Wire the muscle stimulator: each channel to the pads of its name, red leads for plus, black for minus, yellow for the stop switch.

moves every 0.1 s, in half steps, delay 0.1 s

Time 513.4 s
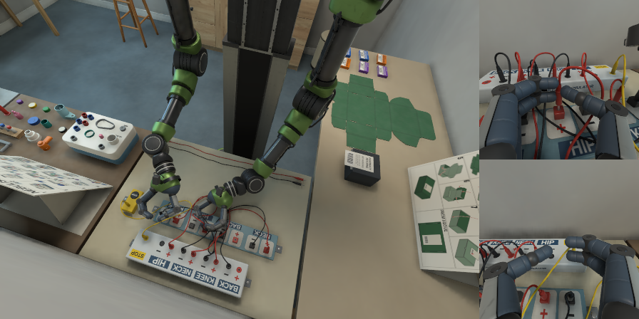C558 R442670297478527406402496522017t500482630i512516631m488517631e461625431 L479684296455505411411508546003t500510629i512491630m488490631e566626387

L498510497
L501508502
L502510503
L503512505
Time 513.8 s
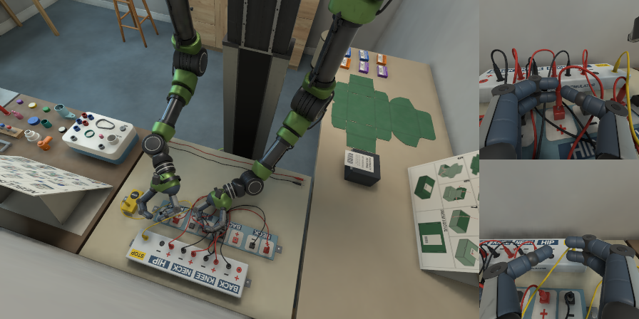C558 R442670297478527406402496522017t500482630i512516631m488517631e461624431 L478686295455505411411508546003t500510629i512491630m488490631e564626385

hold
hold
hold
L502506503t500487492i500510495m500511494
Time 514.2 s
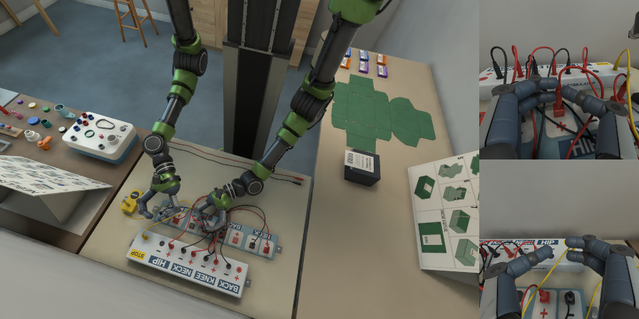C558 R442670297478527406402496522017t500482630i512516631m488517631e461624431 L478687295455505411411508546003t500510629i512491630m488490631e564626385

Lt500481486i500515491m500516490
L503508505t500480483i500517489m500518488
L505510504
L505516504t500481485
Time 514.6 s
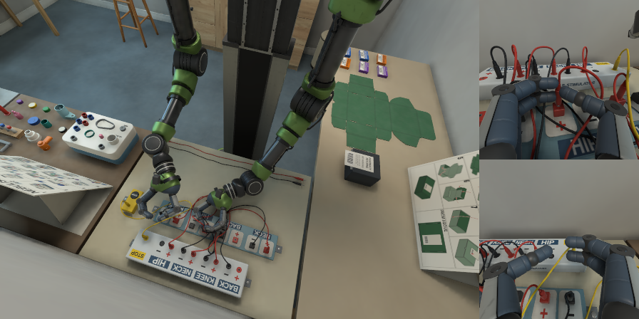C558 R442670297478527406402496522017t500482630i512516631m488517631e461624431 L478687295455505411411508546001t500508627i512490630m488490631e563626384

L506520506
L507526507
L509530506
L508526505
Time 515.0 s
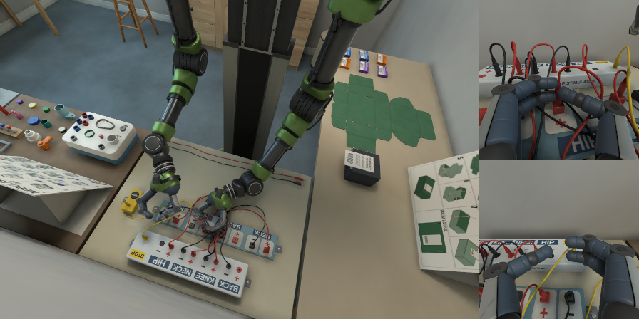C558 R442670297478527406402496522017t500482630i512516631m488517631e461624431 L478689295454504411411508546000t500507626i512490630m488490632e563626384

L509522506
L508516505
L507508503t500484488
L504504502t500489493i500512493m500513491
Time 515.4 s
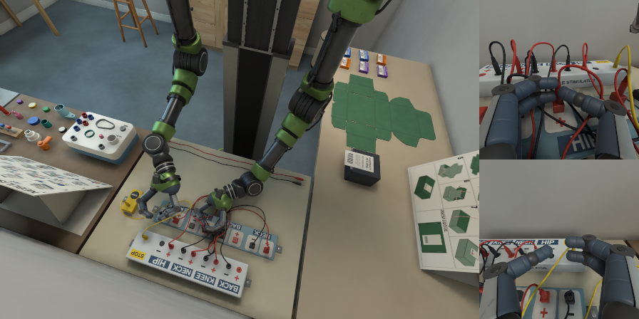C558 R442670298478527406402496522017t500482630i512516631m488517631e461624431 L478689295454504411411508546000t500507626i512490630m488490632e562626383

L504502502t500501499i500501497m500502496
Lt500509503i500494500m500494499
Lt500511504i500493500m500493499
Lt500511504i500492501m500492500
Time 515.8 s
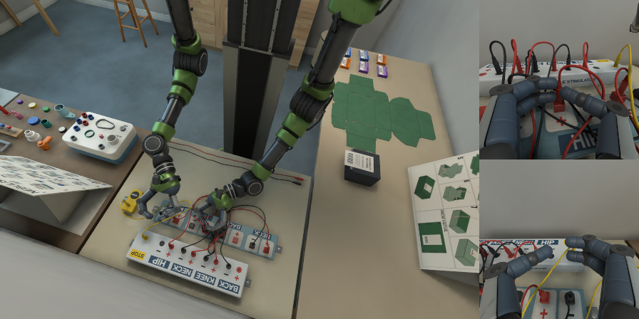C558 R442670297478527406402496522017t500482630i512516631m488517631e461625431 L479689296455506411411508546006t500511627i512488630m488488630e563626384

Lt500506502i500496501m500496501
Lt500501500i500499500m500499500
hold
Lm500501500
L501498502t500499500
R501490502e500490500 L500490500e500490500
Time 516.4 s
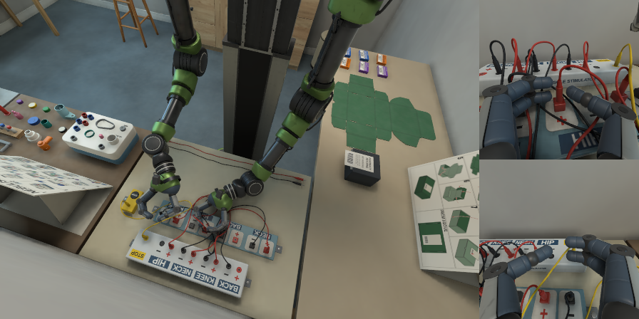C558 R442670297478527406402496522017t500482630i512516631m488517631e461625431 L479689295455505411411508546018t500518630i512483630m488483630e563626384

R501474502e500476500 L501474502e500476500
R501454502e500460500 L501456502e501460502
R501440502e501450502 L501440502e506450506
R501436502e499446503 L501436502e506448506
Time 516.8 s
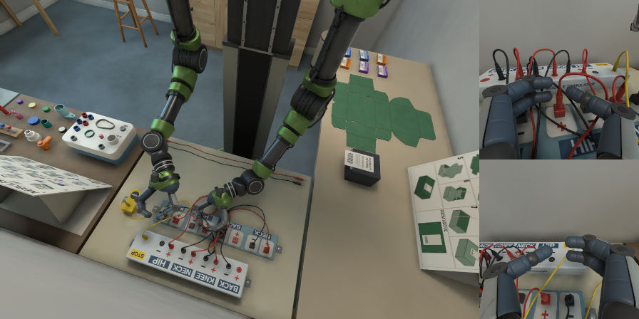C558 R442666297478527406402496522017t500482630i512516631m488517631e461621431 L479686295455505411411508546017t500518630i512483630m488484630e563623384

R501440502e501446502 L501440502e502448503
R501446502e500448500 L499446503e500448500
R501450502e500448500 L498448501e499448498
R501458502e498450497 L498456501e494448494
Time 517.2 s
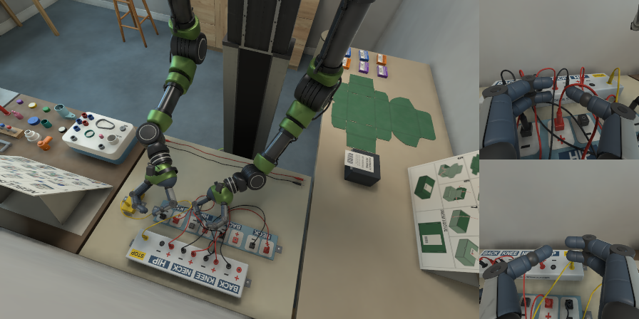C558 R442655297478527406402496522017t500482630i512516631m488517631e461612431 L479674295455506411411508546017t500518630i512483630m488484630e564614385

R501472502e500462496 L501472502e493460493
hold
hold
hold
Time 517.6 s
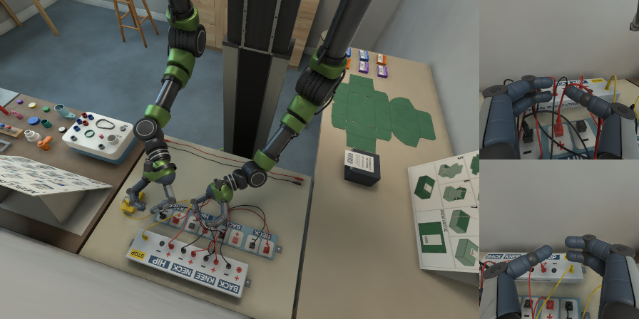C558 R442650297478527406402496522017t500482630i512516631m488517631e461605431 L479670295455505411411508546017t500518630i512483630m488484630e563607384

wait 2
R500502507500498504500 L511498503496504498500
R500506512502494511500 L522498505492508495500
R499514522506488520500 L542498507486514490500
R497518530508482528500 L560500509482520486500
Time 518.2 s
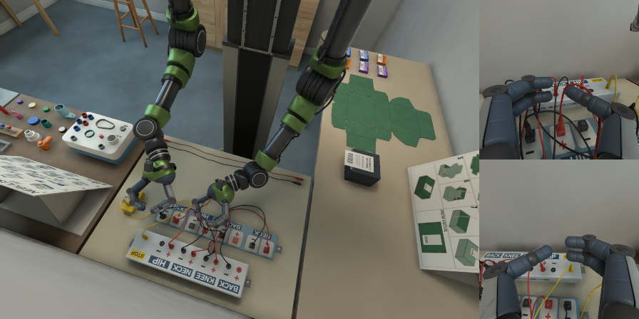C558 R442651297478527406402495521017t500482630i512516631m488517631e461605431 L479670295454505412412509547017t500518630i512483630m488484630e563607384

R498522534511478533500 L573500511480524479500
R496524535512476535500 L578502512481526477500
R497526537513476536500 L578504512485526472500
R496526538515476535500 L576504512488524470500
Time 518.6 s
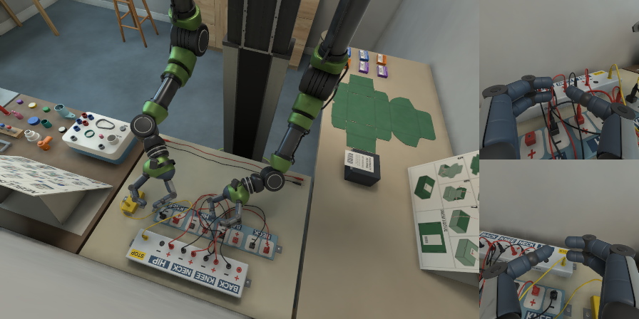C558 R442654302485529405403476508017t500482630i512516631m488517631e463605432 L491670297442500419421525556017t500518630i512483630m488484630e565607389

R495526536514476534500 L571504512490524466500
R495524534516476533500 L567502510494522464500
R497524533516476530500 L563502510497522462500
R497522533517476532500 L559502508499520461500
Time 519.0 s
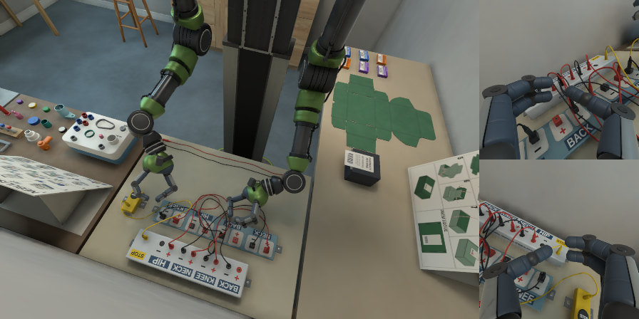C558 R441659309492534406410456491017t500482630i512516631m488517631e465604433 L503671299431507428437542565017t500518630i512483630m488484630e564606395

R497522533519476531500 L552502508499520461500
R495522534519474531500 L549502507501518460500
R497524533520474528500 L546500506501518460500
R497524533520472528500 L545500507503518460500
